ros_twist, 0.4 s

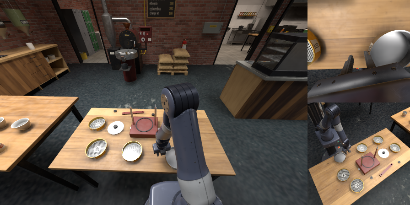R 353 116 63, 0 0 -100, 25 -97 0, 34. Base. Camera 26 157 814, 76 2 -64, 3 -100 0

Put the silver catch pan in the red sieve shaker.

twist: {linear: {x: -0.016, y: -0.070, z: 0.056}, angular: {x: 0.00, y: -0.01, z: -0.48}}
gripper: {position: 0.034}
cmd_vel: {linear: {x: 0.000, y: 0.000}, angular: {z: 0.000}}
